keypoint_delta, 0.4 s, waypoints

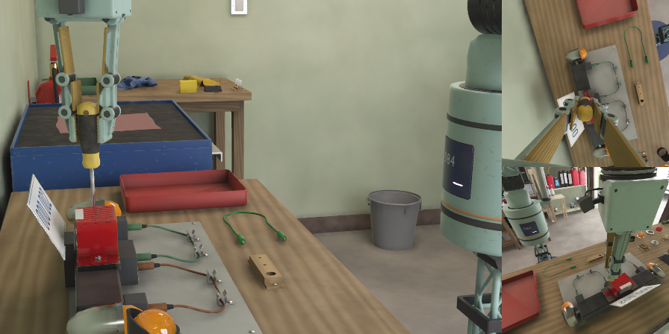R -245 201 1113, 0 100 0, 99 0 -17, 31. Camera 434, 0 23 97, 100 0 0

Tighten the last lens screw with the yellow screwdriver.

R500504499538500508463500495
